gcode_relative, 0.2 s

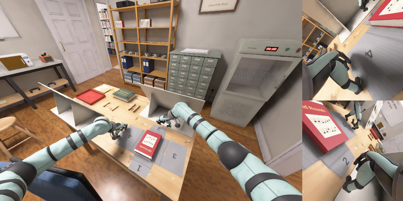R 620 1 24, 6 -5 -100, 26 96 -4, 25, tips 13 14 90, 13 66 91, 5 37 62. L 544 273 -1, 1 0 -100, -94 35 -1, 31, tips 14 -9 91, 13 -69 91, 5 -37 63. Base. Camera 157 14 574, 80 12 -59, 14 -99 -2

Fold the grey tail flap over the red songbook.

T1 G91 G1 X0.0 Y0.0 Z0.0 A0.0 B0.0 C0.0 S24.9
T2 G91 G1 X-0.7 Y-1.7 Z-0.1 A0.1 B0.0 C-0.2 S31.2
T2 M100 (thumb) -0.3 -1.5 0.2
